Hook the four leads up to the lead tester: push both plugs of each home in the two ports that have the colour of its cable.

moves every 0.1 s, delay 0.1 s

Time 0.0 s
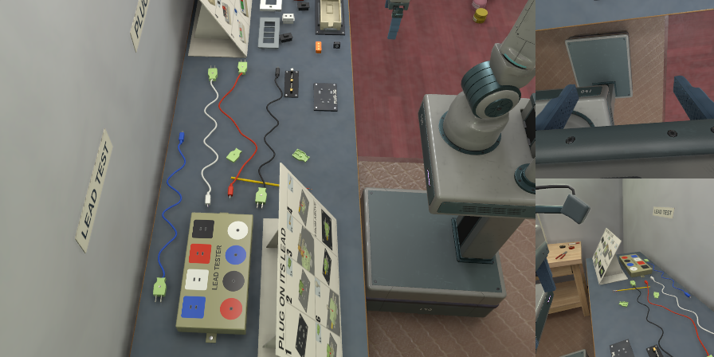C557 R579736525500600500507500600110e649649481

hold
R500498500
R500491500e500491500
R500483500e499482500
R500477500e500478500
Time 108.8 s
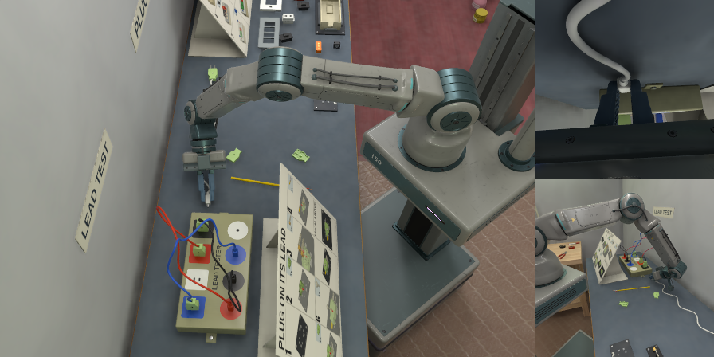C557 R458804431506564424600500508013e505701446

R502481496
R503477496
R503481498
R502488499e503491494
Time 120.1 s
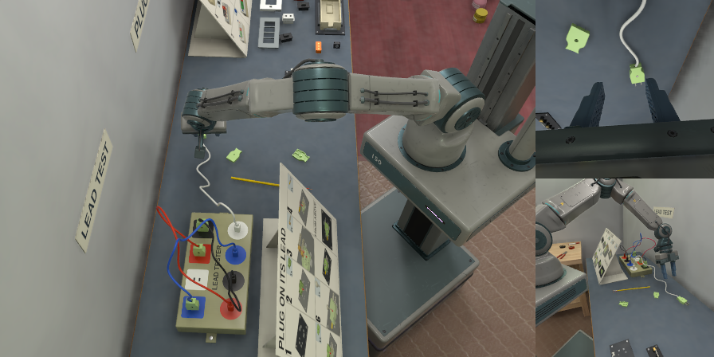C557 R457782472495590544400497495047e521678409

R490519520517496499500
R492521517516497500500
R493521514513498500500
R495519510510498500500
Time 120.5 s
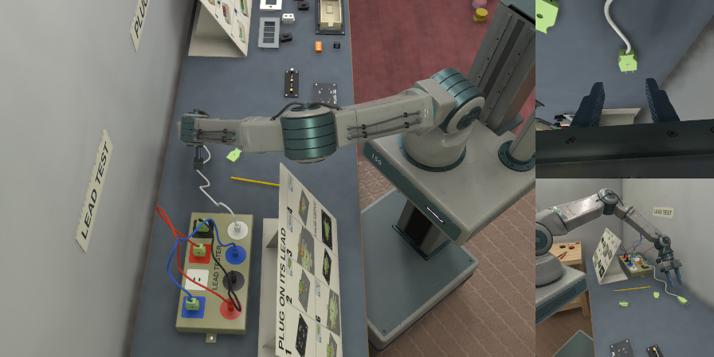C557 R452790480494576564401501490047e517697401

R498514506506498500500
R499509503503499500500
hold
hold
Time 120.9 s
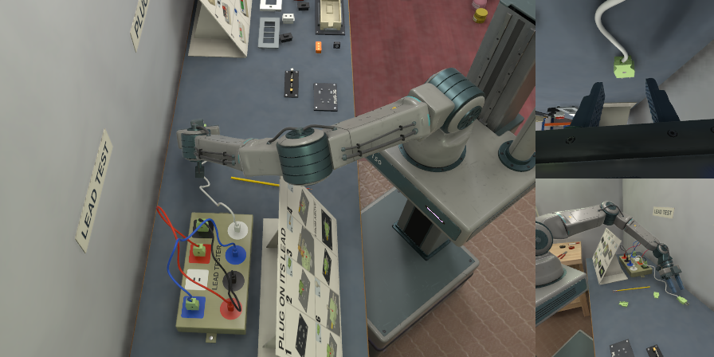C557 R451796483493569572401502488047e516708398

R501500501
R501500500
hold
hold
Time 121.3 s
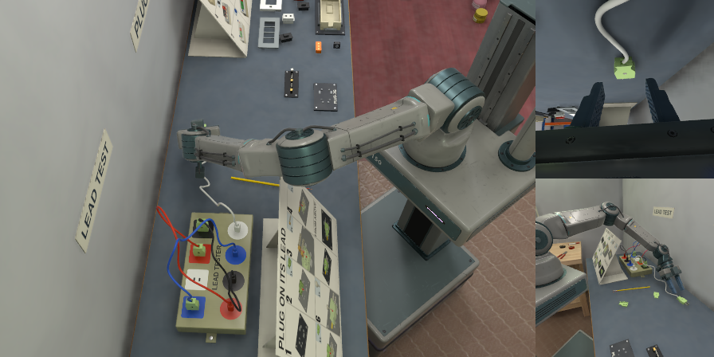C557 R451796484493569572401502488047e516709398

R500503502
R499507504500501500494
R499512507
R500514507e496514504
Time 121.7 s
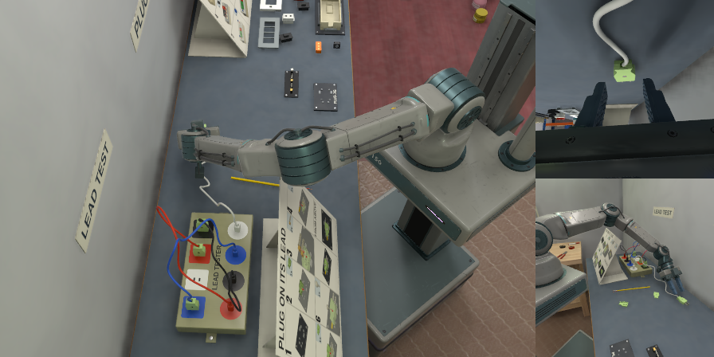C557 R451798485493569572401502488041e515710399

R501513506499500499500
R500511503
R499508501
R500506500
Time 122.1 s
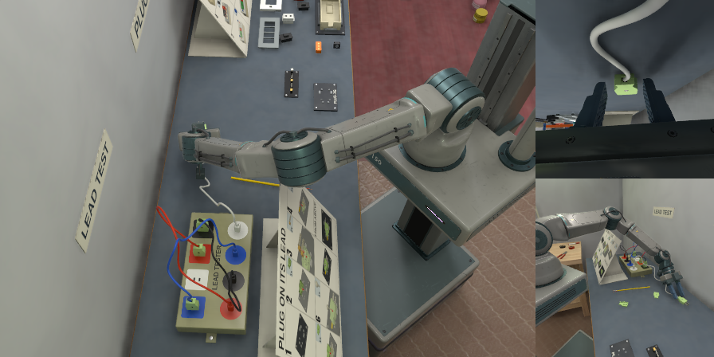C557 R451804487494570571401503489041e514714401

hold
hold
R500500500500500500460
hold
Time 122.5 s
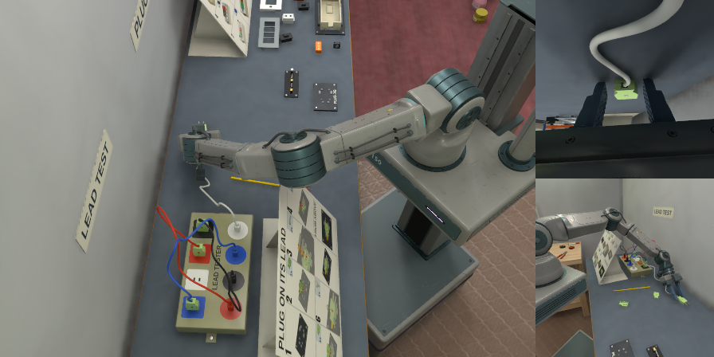C557 R451805487494570571401503489041e514715401

hold
R500500500
hold
R500499500
R500497500
R500492498497501500500
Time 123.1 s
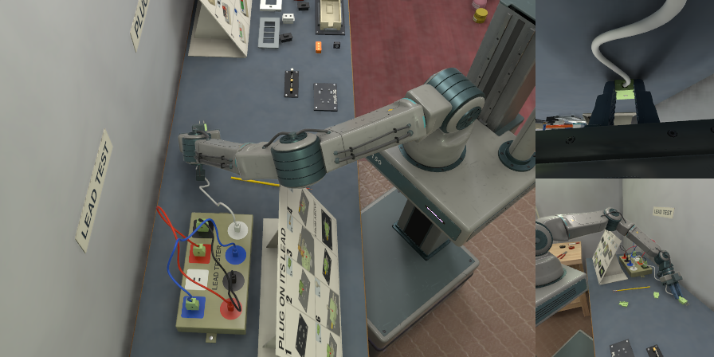C557 R451805487494570571401503489020e514715401

R500486496493501500500
R500481495489501500500
R501480494488501499500
R501484495490501499500
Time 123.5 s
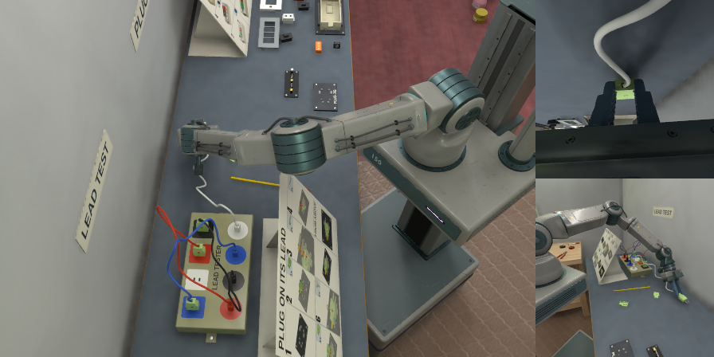C557 R451800485495576565401502489020e513705405

R500489497494501500500
R500495498
R500499499499500500500
hold
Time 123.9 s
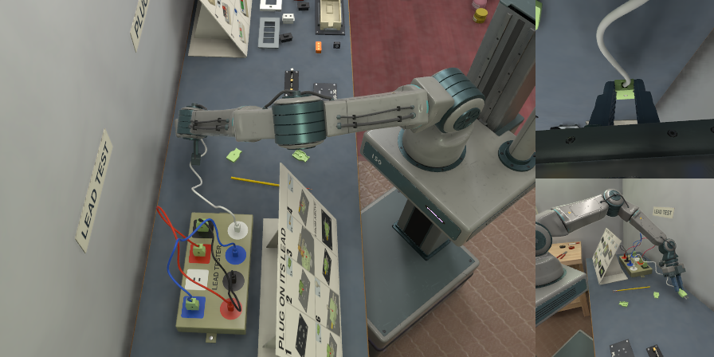C557 R451794484496582557400501490020e513696410

hold
hold
R501497498498500500500
R502494495496500499500
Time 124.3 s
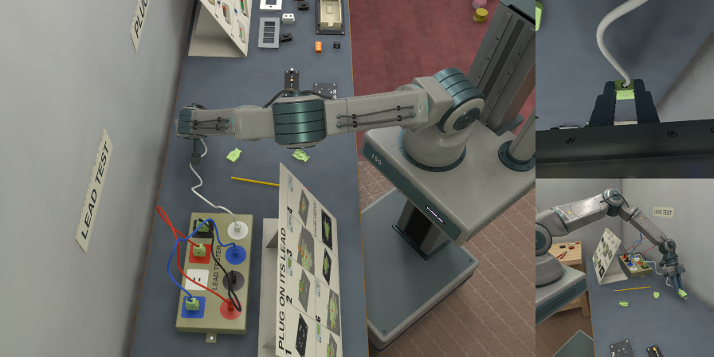C557 R451795484496582556400501490020e513696410

R504488491491501499500
R505483486487502500500
R505478482484502500500e508463521
R506476479482501499500e510462525
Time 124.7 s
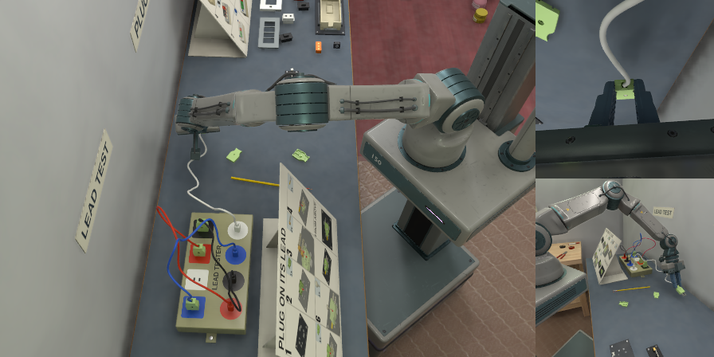C557 R452790480497589546400501491020e515686415

R507475476481501499500e512462528
R507474476480502499500e513466528
R507475475480502499500
R506477474481501499500
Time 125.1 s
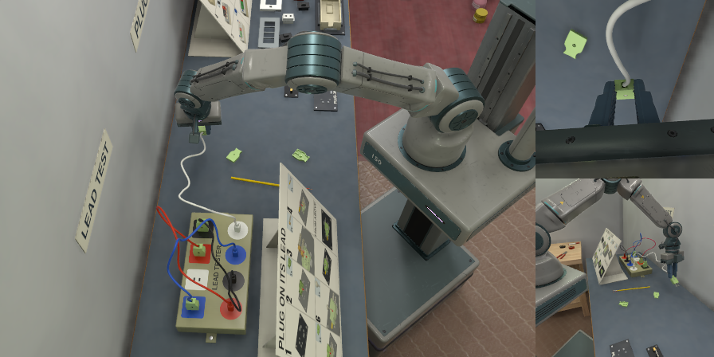C557 R455779470498598520400499494020e520670426

R505478472481501499500
R505479470480502499500
R505482469480502499500
R505484468481501499500
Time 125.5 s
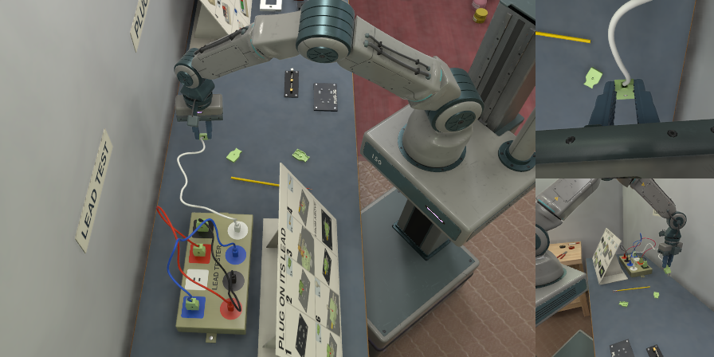C557 R457770458499600492400499496020e525661436

R504487466481501499500
R503489464480502500500
R502492463480502500500e500499511
R502493464481501499500
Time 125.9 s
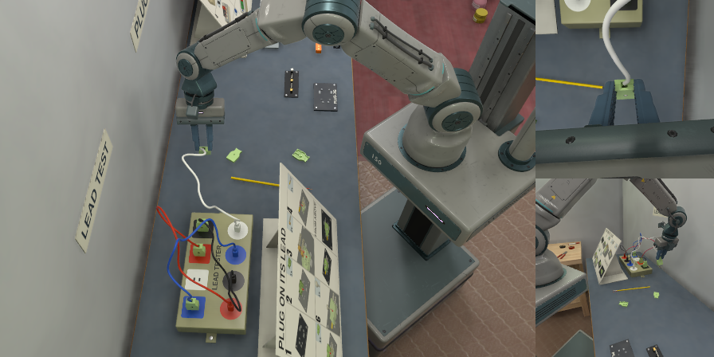C557 R459764443499593464400499499020e527657443

R501494463481501499500
R501495463481502499500
R501496461484502500500
R501497457488501500500
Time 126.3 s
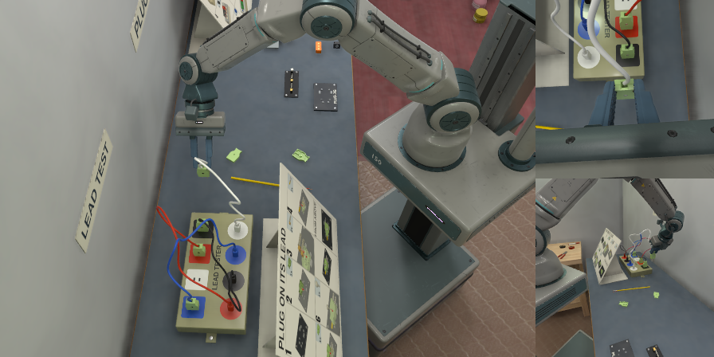C557 R459761427499580439400500501020e526659447

R500497452492500500500
R500498448496500500500
R500500446
R499502446e499503474
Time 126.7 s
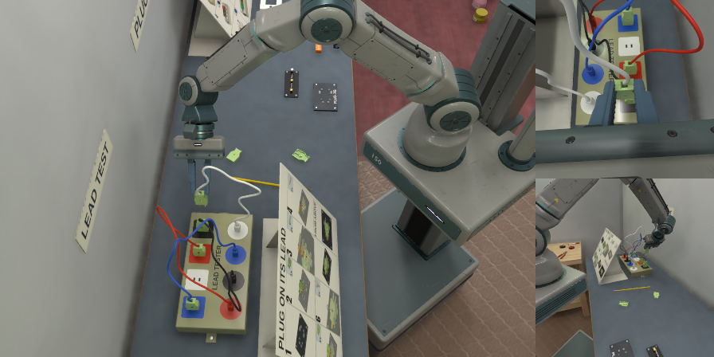C557 R459760407498571430400500502020e525660444

R497510449e495509474
R496518453e491515477
R495528460e487522481
R495534467e484527484
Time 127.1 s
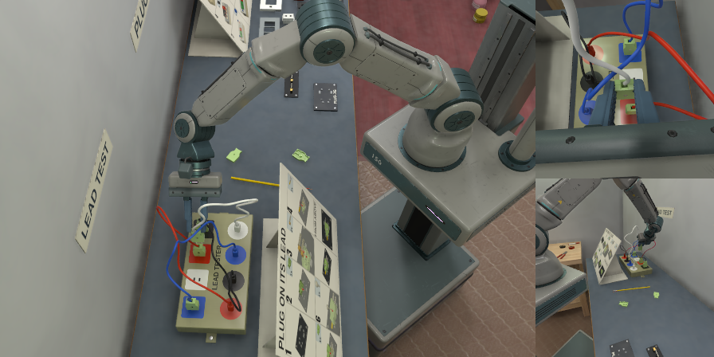C557 R458764385499571430400500502020e523663433

R496536476e485526489
R496532485500501500500e487523493
R498522492e491516496
R500512496e495509498
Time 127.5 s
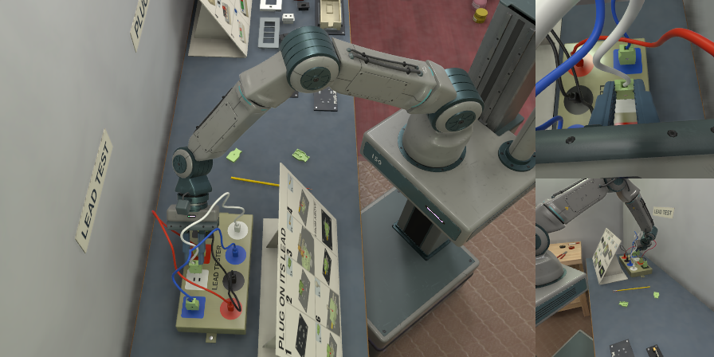C557 R456779373498571430400500502020e517674428

R500504499e498504499
hold
R500500500
hold
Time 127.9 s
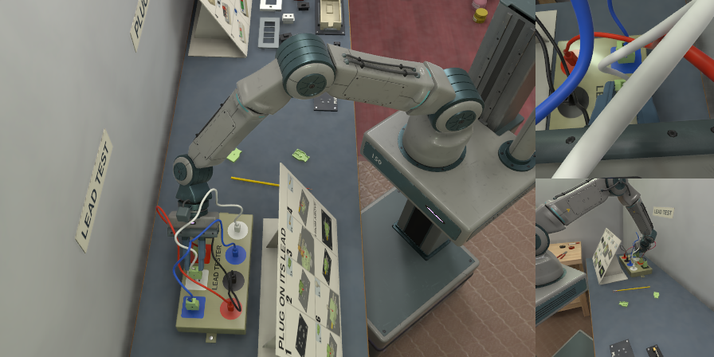C557 R456782372498571430400500503020e516677427

hold
hold
hold
hold
R499502501
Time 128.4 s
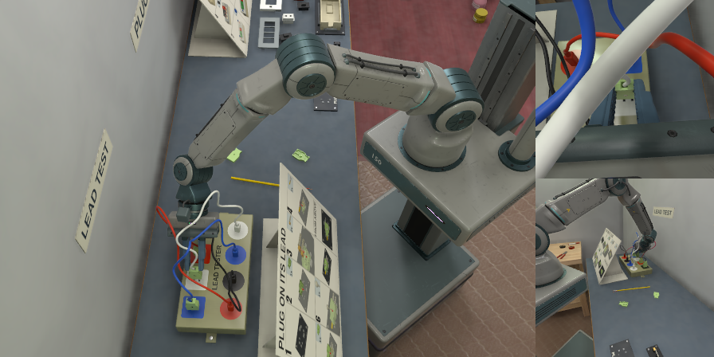C557 R456782372498571430400500503020e516677427

R498504502
R499505501
R500505500
R500505500
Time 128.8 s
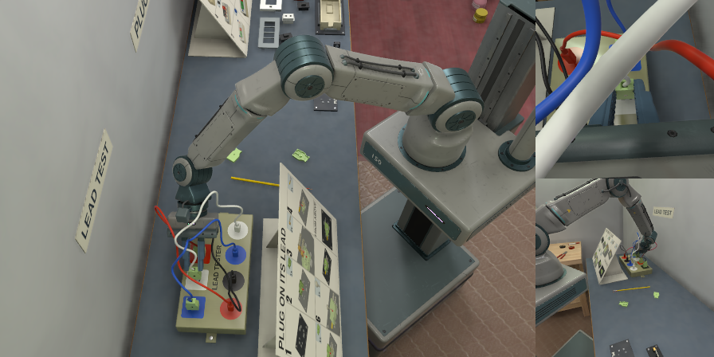C557 R455784373498571430400500503020e515678427

R500506501
R500505500
hold
hold
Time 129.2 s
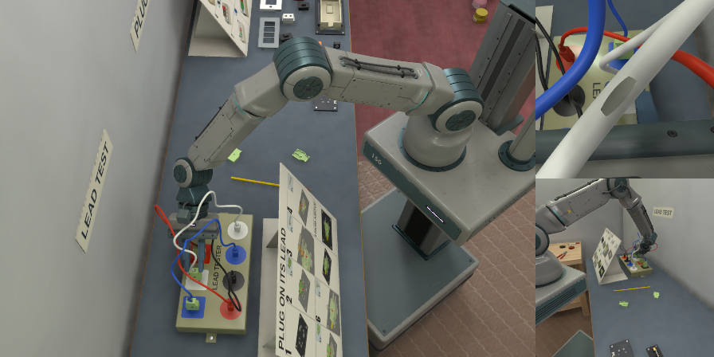C557 R455785373498571429400500503020e514679427

hold
R501507500
R501511500500500501500
R501513500501500501500
R500512499502500500500
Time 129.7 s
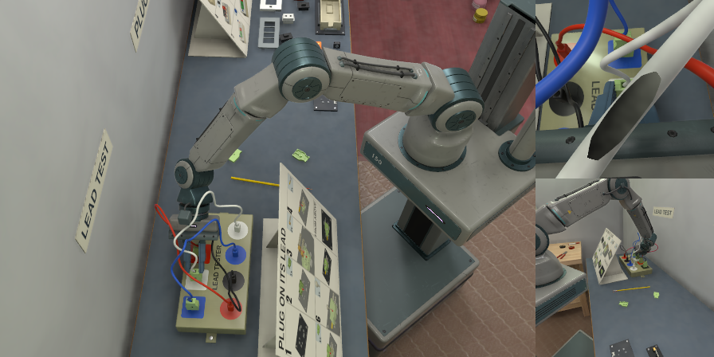C557 R456787373497570429400499502020e514680428

R500515499504500499500
R500517499
R500518499503500500500
R500516499503500500500
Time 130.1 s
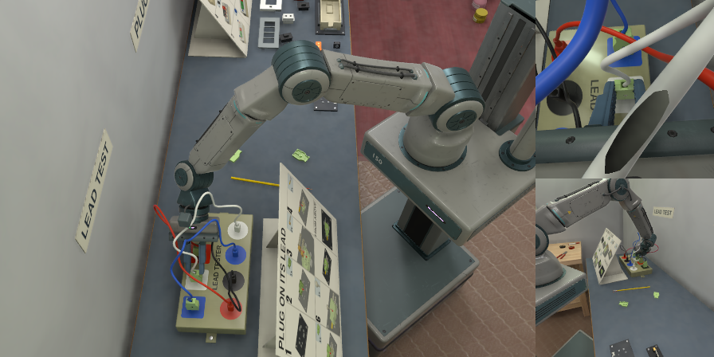C557 R455788373498571430400499502020e513681427

R500517499
R500516499
R500511499502500500500
R500506500501500500500
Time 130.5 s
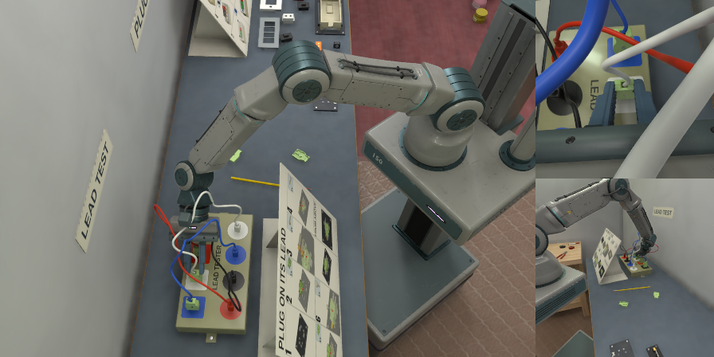C557 R455788373498571430400499502020e513682427

R500502500500500500500
R500499500
R500498501
R500498501499500500500
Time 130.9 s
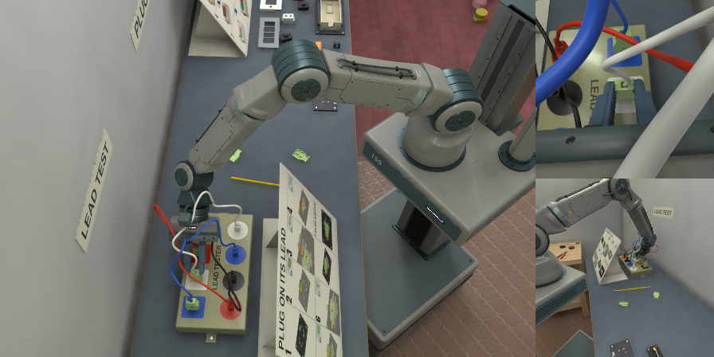C557 R455788373498571430400499502020e514681428

hold
hold
R500498501499500500518
hold
hold
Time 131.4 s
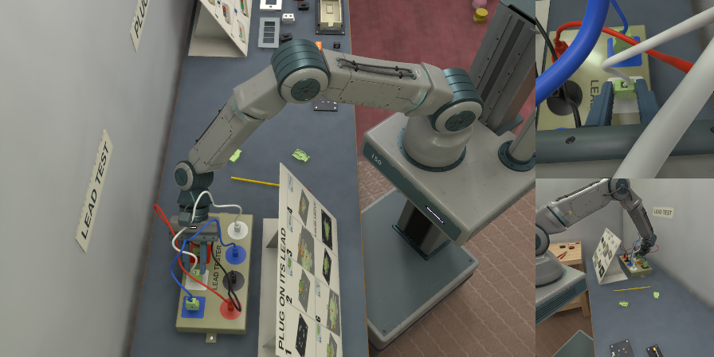C557 R455788373498571430400499502038e513681428

hold
hold
R501501499
R500501500501500500500
R500499502
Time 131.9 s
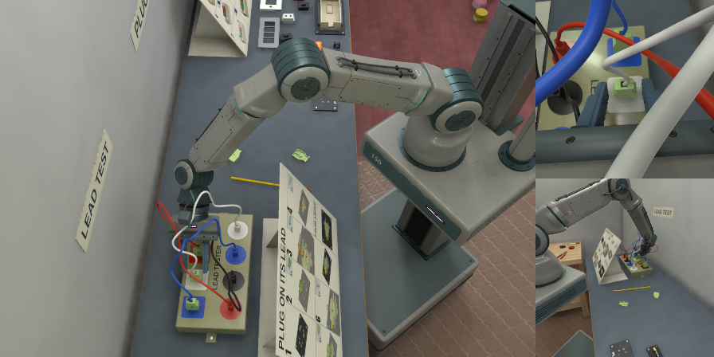C557 R455788373498571429400499502038e513681428

R499494506
R497487514
R496481520
R495477526
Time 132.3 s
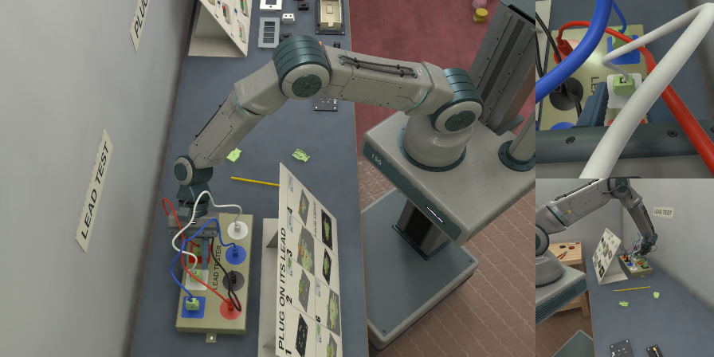C557 R455785376498571430400499502038e514679429

R494474530e507485511
R492476533e506487512
R490477535e504489514
R484473546e504489519
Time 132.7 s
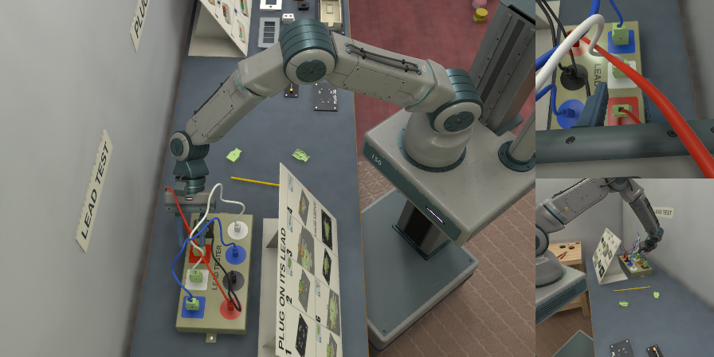C557 R454777385500571430400500501038e517673433

R479468557500503503506e505488523
R500498504499500500500 B500500500
R500499500
R496493512
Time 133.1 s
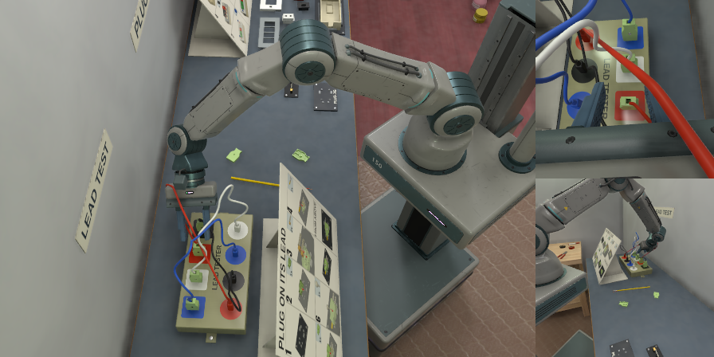C557 R457777385505570429400504497044e516674433

R495496509
R494494508501502502494
R495494508
R495494506501501502500
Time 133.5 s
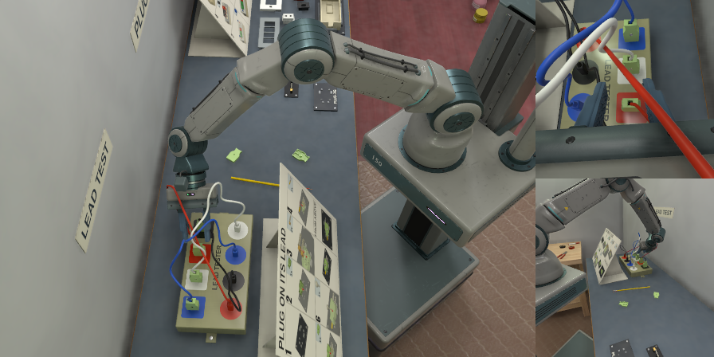C557 R457777387506570429400505497038e516674434

R495495505
R496496506
R497497506
R497497505
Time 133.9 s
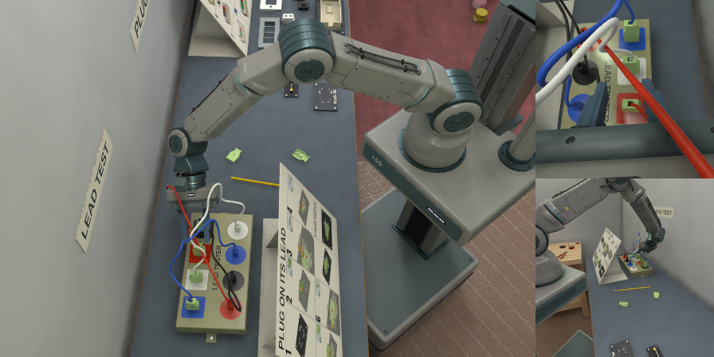C557 R457777387506570429400505497038e516674434

hold
R497497503
R497498502
R498498502
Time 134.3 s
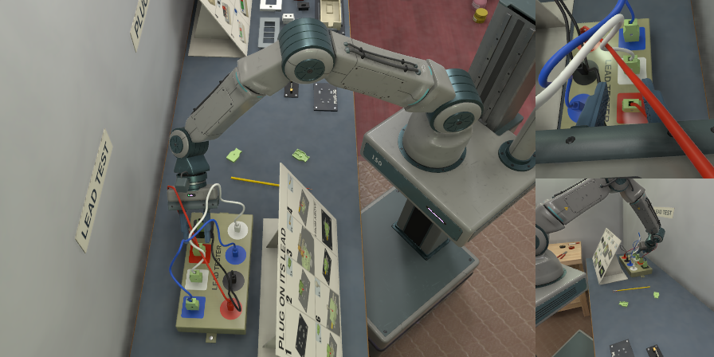C557 R457777387505570429400504497038e516674434

hold
R498498503
hold
R498498503500500501532
R499498502
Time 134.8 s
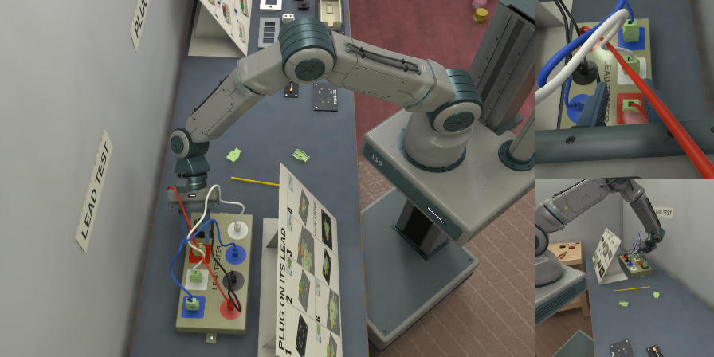C557 R457777387505570429400504497038e516674434

R501499500500499499500
R503500498501497498500
R505502497501496497500
R508503494500495495500
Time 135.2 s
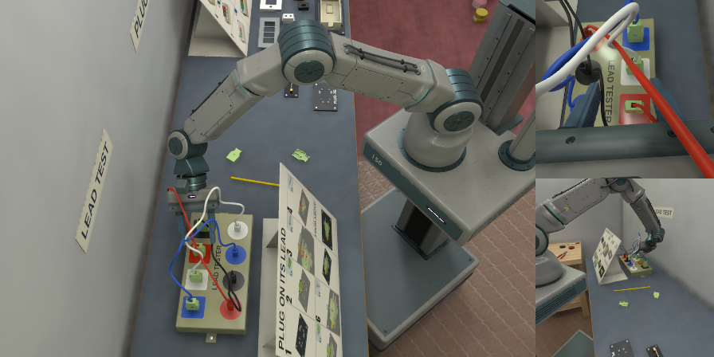C557 R458777386509570429400506494069e516674434

R509504493500495495500
R508503493500496495500
R507502495500496496500
R505501496500497498500
